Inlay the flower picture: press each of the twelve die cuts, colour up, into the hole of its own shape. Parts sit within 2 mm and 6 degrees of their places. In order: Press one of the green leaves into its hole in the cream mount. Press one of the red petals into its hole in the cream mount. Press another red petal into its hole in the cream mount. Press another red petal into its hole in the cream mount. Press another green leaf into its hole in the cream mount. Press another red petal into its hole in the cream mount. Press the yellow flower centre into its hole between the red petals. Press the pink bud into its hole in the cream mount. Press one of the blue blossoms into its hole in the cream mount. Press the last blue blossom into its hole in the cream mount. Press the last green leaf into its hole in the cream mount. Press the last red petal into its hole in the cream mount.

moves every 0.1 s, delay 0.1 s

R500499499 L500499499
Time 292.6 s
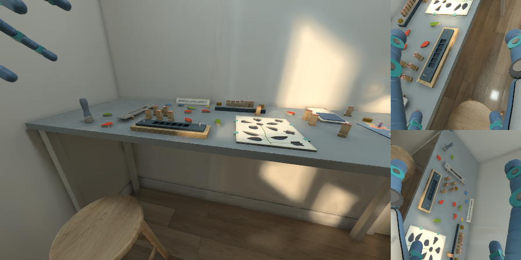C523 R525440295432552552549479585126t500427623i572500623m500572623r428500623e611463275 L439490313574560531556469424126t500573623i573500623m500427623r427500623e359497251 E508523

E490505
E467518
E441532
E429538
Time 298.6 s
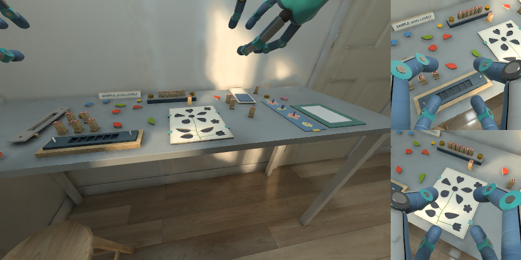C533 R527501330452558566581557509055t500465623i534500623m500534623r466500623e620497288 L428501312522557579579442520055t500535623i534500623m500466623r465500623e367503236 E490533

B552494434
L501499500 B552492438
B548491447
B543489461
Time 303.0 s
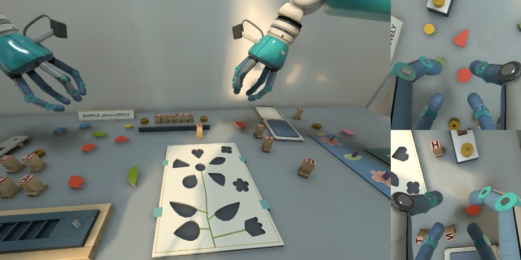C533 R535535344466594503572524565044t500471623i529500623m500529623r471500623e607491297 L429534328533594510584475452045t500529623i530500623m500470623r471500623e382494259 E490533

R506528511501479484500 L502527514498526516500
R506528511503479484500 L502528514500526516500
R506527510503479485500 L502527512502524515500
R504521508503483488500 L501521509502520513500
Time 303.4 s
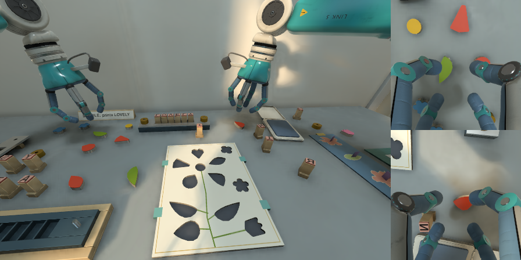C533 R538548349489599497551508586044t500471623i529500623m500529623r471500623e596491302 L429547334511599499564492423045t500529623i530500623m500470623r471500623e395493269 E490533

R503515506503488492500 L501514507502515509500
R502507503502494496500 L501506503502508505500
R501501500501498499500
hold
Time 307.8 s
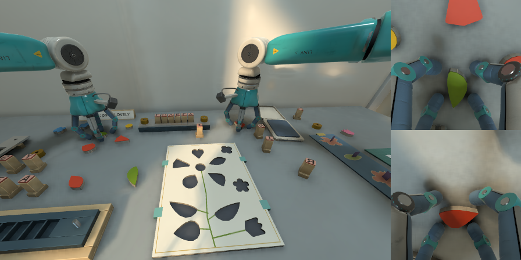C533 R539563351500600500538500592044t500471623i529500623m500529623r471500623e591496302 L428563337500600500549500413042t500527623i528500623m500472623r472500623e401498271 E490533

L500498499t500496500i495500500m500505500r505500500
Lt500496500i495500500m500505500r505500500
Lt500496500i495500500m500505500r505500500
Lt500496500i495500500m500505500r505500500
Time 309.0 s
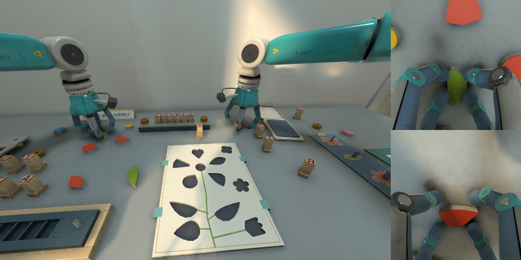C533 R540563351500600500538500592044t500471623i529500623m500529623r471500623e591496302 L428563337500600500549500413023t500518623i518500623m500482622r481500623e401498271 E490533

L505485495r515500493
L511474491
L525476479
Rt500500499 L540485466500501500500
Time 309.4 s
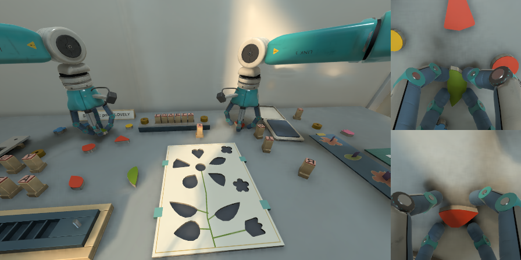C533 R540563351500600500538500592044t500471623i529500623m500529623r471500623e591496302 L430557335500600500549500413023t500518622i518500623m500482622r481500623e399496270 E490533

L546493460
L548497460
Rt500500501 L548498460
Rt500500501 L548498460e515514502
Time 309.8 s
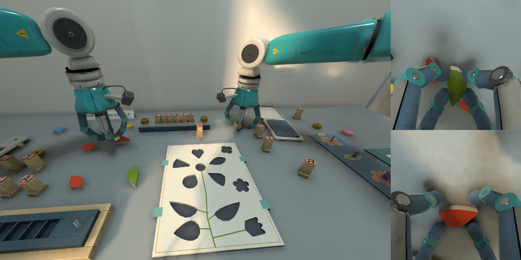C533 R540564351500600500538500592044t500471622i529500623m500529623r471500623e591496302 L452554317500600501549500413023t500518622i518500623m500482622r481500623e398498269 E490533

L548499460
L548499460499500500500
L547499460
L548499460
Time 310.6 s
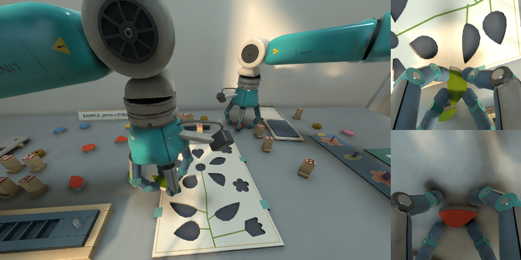C533 R539564352500600500538500592044t500471623i529500623m500529623r471500623e591496302 L491554286500600500549500413023t500518622i518500623m500482622r481500623e420508272 E490533

L513505489
hold
hold
hold
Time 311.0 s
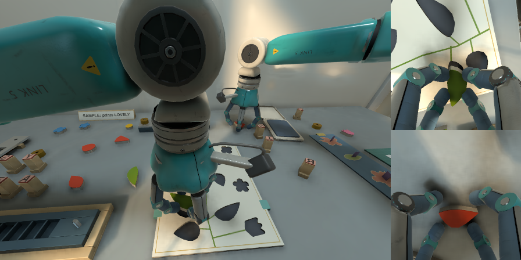C533 R539563351500600500538500592044t500471623i529500623m500529623r471500623e591496302 L498556280500600500548500412023t500518622i518500623m500482622r481500623e426511272 E490533

L499503500
L498507501
L498508500500499500500
L499508500
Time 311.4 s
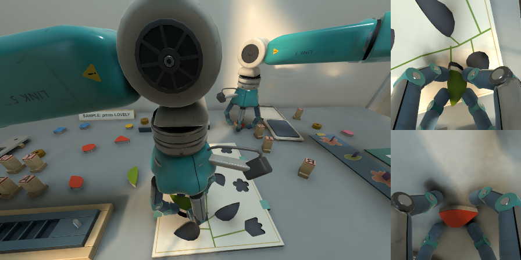C533 R539564352500600500538500592044t500471623i529500623m500529623r471500623e591496302 L497558280500600500548500412023t500518622i518500623m500482622r481500623e425512271 E490533

L499506500
L499504500
L500502499
Lm499513495r515501493
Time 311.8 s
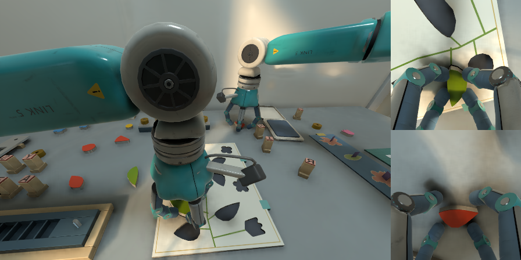C533 R540563352500600500538500592044t500471623i529500623m500529623r471500623e591496302 L497561280500600500549500413023t500518622i518500623m500482622r482500623e425512271 E490533

Lm499513495r515501493
Lm499513495r515501493
Lt500493497i490500495m499510496r511500495
L500498499t500498499i496500499m500503499r504500499
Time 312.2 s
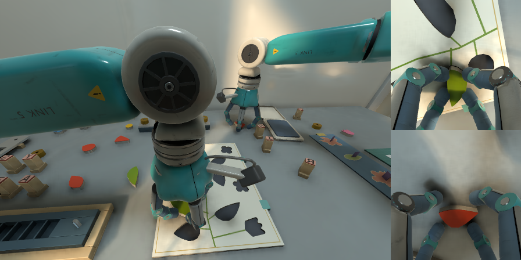C533 R540564351500600500538500592044t500471623i529500623m500529623r471500623e591496302 L497561280500600500549500413023t500518622i518500623m500482623r481500623e425512271 E490533

Rt500499499 Lt500501500i501500500m500499500r499500500
Lt500502500i502500500m500498500r498500500
Lt500503500i503500500m500497500r497500500
Rt500500501 L500498499t500503500i503500500
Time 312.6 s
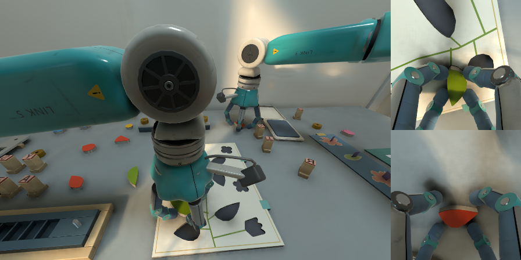C533 R540564352500600500538500592045t500471622i529500623m500529623r471500623e591496302 L497561280500600500548500413028t500521623i521500623m500479623r479500623e425512271 E490533

L500497499t500501500m500498500
L500491500
Rt500501500 L500487500t500501500i501500500m500498500r498500500
L500490499i501500500
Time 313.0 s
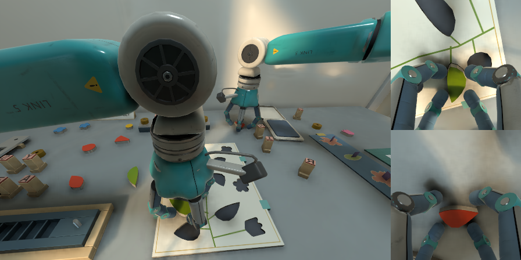C533 R539563351500600500538500592044t500471623i529500623m500529623r471500623e591496302 L497558280500600500548500413031t500522623i523500623m500477623r477500623e425511272 E490533

Li501500500
Lt500501500i501500500m500499500
hold
Rt500505500i496500500m500497500r504500500 L500498500t500497501i496500500m500505500r505500500
R500498500i495500500m500496500 L499498500t500489501i488500500m500512500r513500500
R501498500t500505500i495500500m500496500r504500500 L497498500t500488500i488500500m500512500r513500500
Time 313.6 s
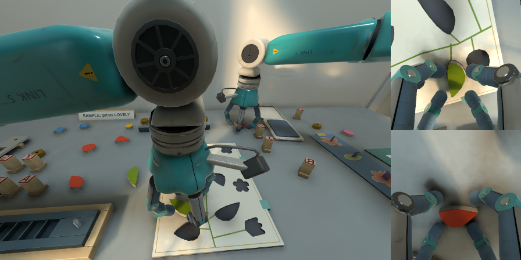C533 R539563352500600500538500592040t500474623i527500623m500528623r473500623e591496302 L497557280500600500549500413030t500522623i522500623m500478623r478500624e425511272 E490533

Rt500505500i495500500m500496500r504500500 L497498500t500495499i496500499m500504499r504500499
Rt500505500i495500500m500496500r504500500 Lt500494497i491500496m500509496r509500496
Rt500505500i495500500m500496500r504500500 Lt500499500i498500499m500502499r503500499
Rt500505500i495500500m500496500r504500500 L501499499t500495498i493500497m500507497r508500497
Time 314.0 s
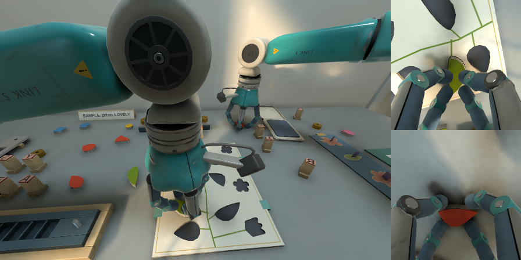C533 R540563352500600500538500592029t500480623i521500623m500523623r477500623e591496302 L496557281500600500549500413010t500512622i511500622m500489622r489500622e424510272 E490533

Rt500505500i495500500m500496500r504500500 L501501499t500493497i490500495m500510495r510500495
Rt500501500i495500500m500498500r505500500 L500504499t500492496i488500494m500512494r512500493
Rt500502499i497500499m500497499r503500499 L500507499
Rt500506497i491500496m500491496r508500496 L500509499t500504502i505500503m500496502r496500502
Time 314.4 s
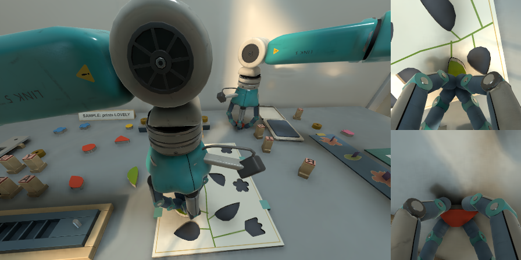C533 R540563352500600500538500592025t500483624i518500624m500521624r480500624e591496302 L496559280500600500548500413001t500508621i506500620m500493620r494500620e424511271 E490533

Rt500511494i486500492m500486493r514500493 L500508499t500501501i502500501m500500501r500500501
Ri485500492m500485493r515500493 L500507500t500499499i499500499m500502499r503500499
Ri486500493m500485493 L499507500t500495498i493500496m500508496r508500496
Rt500509496i487500494 Lt500494497i490500494m500510494r511500494
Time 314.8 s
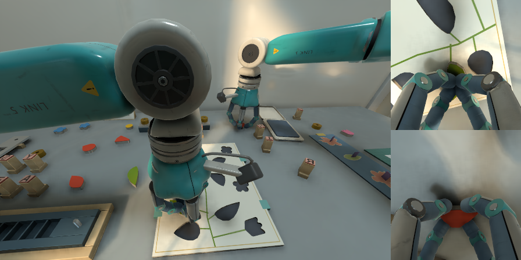C533 R540563352500600501538499592022t500485622i516500622m500520623r481500623e591496302 L496561281501600500548500412003t500508621i508500620m500492621r493500621e424512271 E490533

Rr515500493 L499506500i491500495
Lr509500495
R500496500 L498503501i492500496m500509495
R499485498 L494492503t500502500i499500499m500502498r501500498e496499500
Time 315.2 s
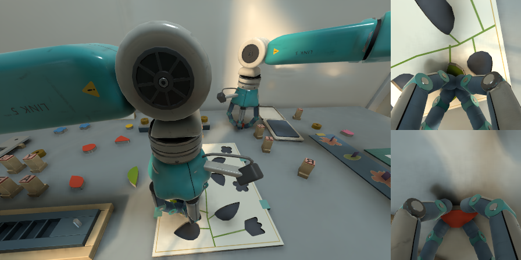C533 R540563352500600501538500592022t500485623i516500623m500520623r481500623e591496302 L496561280501600500548499412001t500507620i507500620m500493620r494500620e424512271 E490533

R497474494 L487480508500498501500t500513502i513500502m500488502r487500502e490494502
R491471479500498500500 L472479517500491500500t500520503i522500503m500479503r478500503
R484476463500496500500 L456486526500481500500t500518502i521500503m500480503r479500503
R480485455500494500500 L447493531500471500500t500511501
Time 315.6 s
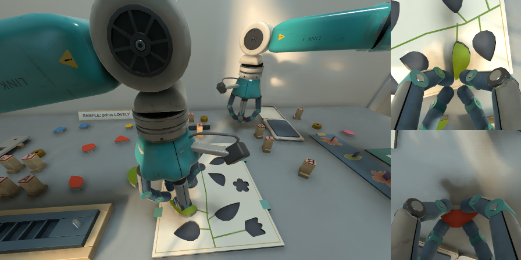C533 R537554345500600501536500593022t500485623i516500623m500520623r481500623e595492302 L487554286500600500557500418029t500523623i520500622m500480622r480500622e414509271 E490533

R478493452499492500500 L446496532500465500500
R478498451499492500500 L447498532500463501500e467501485
R478499450500492500500 L446499532500462501500
R478499451500492500500 L446499532500462500500
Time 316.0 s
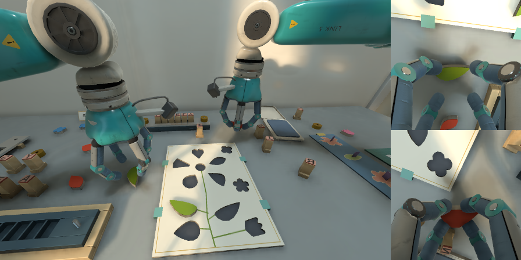C533 R527551325500600500525500597022t500485623i516500623m500520623r481500623e595494302 L463553300500600499590500457045t500530623i530500623m500471623r471500623e399508264 E490533

R478500451500492500500 L447499532501462500500
R478503451499492500500 L447500532501462501500
R479506454499492500500 L449501531500463501500
R485511467500493500500i487501494m499485493r515501493 L460503524500471500500
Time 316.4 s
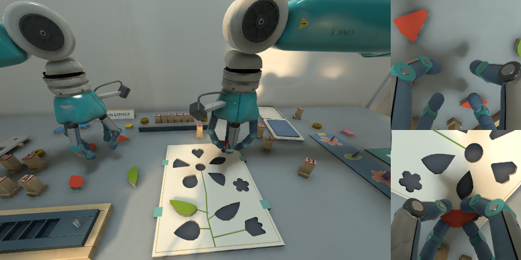C533 R518552304500600500513500599022t500485623i516500623m500520623r481500623e589498302 L440554315500600500599500514046t500530623i530500623m500471623r471500623e391506261 E490533

R491515480500495500500i487501494m499485493r515501493 L472506516500479500500
R496510491i487501494m499485493r515501493 L486504508501489500500
Ri487501494m499485493r515501493 L496500502
Ri487501494m498485493r515501493
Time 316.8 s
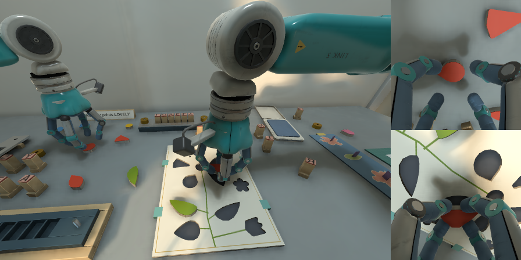C533 R514557296500600500507500600022t500485623i516500623m500520623r481500623e586501302 L430556321500600500592500540046t500530623i530500623m500471623r471500623e390505260 E490533

Ri487501494m498485493r515501493 L501498499500500501500
Ri487501494m498485493r515501493 L501499499
Ri487502494m498485493r515502493
Rt500508496i487502494m498485493r515502493
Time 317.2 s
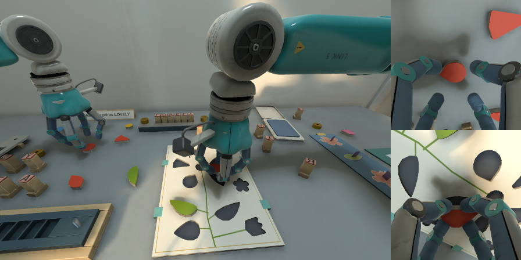C533 R514557296500600500507500600022t500485623i516500623m500520623r481500623e586501302 L430556321500600500592500540046t500530623i530500623m500471623r471500623e390505260 E490533

Ri487502494m498485493r515502493
Ri487502494m498485493r515502493
Ri488502494m498485493r515502492 L501498499
Ri488502494m498485493r515502492
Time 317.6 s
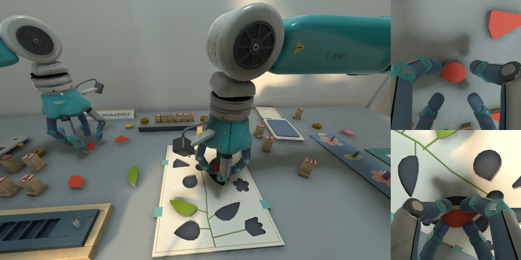C533 R514557296500600500507500600022t500485623i516500623m500520623r481500623e586501302 L430556321500600500592500540046t500530623i530500623m500471623r471500623e390505260 E490533

Ri488502494m498484493r515502493
Ri488502494m498484493r515502493
Ri488502494m498484493r515502493
R500501499i488502494m498485493r515502493
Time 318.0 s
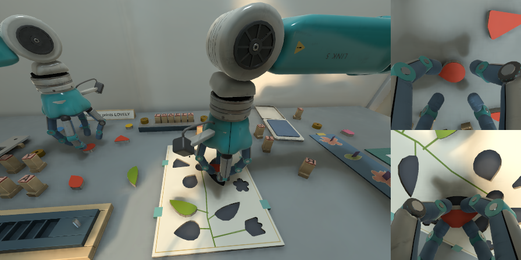C533 R514557296500600500507500600022t500485623i516500623m500520623r481500622e586501302 L430556321500600500592500540046t500530623i530500623m500471623r471500623e390505260 E490533

R499505500i488502494m498485493r515502493
R499508500i488502494m498485493r515502493
R500508500i488502494m498484493r515502493
R500507500i488502494m498484493r515502493
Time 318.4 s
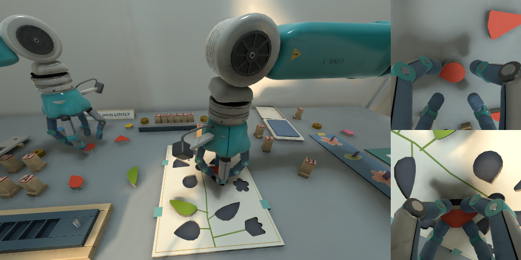C533 R514560296500600500508500600022t500485623i516500623m500520623r481500622e586502301 L430556321500600500592500540046t500530623i530500623m500471623r471500623e390505260 E490533

R500505499i488502494m498485493r515502493
R500502499i488502494m498485493r515502493
Ri488502494m498485493r515502493
Ri488502494m498485493r515502493
